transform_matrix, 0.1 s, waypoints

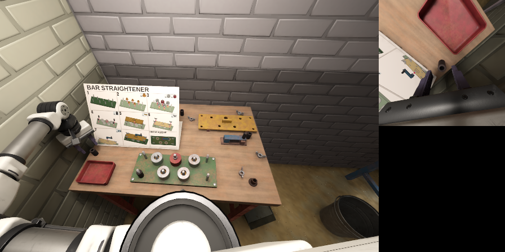R 657 402 69, 0 1 -100, -72 69 1, 47. Base. Camera 247 -10 628, 64 -9 -76, -13 -99 0
matrix: -0.691 -0.722 -0.004 0.657 -0.722 0.691 0.005 0.402 -0.001 0.007 -1.000 0.069; gripper: 0.047
base: 0.000 0.000 0.000

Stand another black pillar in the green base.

matrix: -0.699 -0.715 0.000 0.657 -0.715 0.699 0.003 0.401 -0.002 0.003 -1.000 0.047
